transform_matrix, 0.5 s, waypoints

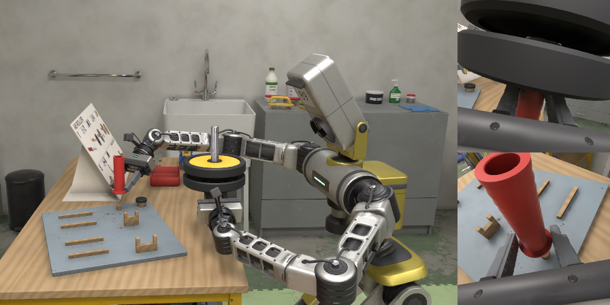R 666 -259 93, 55 63 -55, 75 -66 0, 45. L 423 1 153, -6 -96 26, -100 6 0, 33. Base. Camera 711 1316 618, -23 -94 -26, -97 23 2
right matrix: 0.361 0.750 0.555 0.666 0.412 -0.662 0.627 -0.259 0.837 0.003 -0.547 0.093; gripper: 0.045
left matrix: 0.019 -0.998 -0.062 0.423 0.255 0.064 -0.965 0.001 0.967 0.003 0.256 0.153; gripper: 0.033
base: 0.000 0.000 0.000

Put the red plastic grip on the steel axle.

right matrix: 0.177 0.941 0.289 0.578 0.490 -0.339 0.803 -0.165 0.853 -0.001 -0.521 0.229; gripper: 0.035
left matrix: 0.019 -0.998 -0.062 0.423 0.259 0.064 -0.964 0.000 0.966 0.002 0.259 0.154; gripper: 0.001
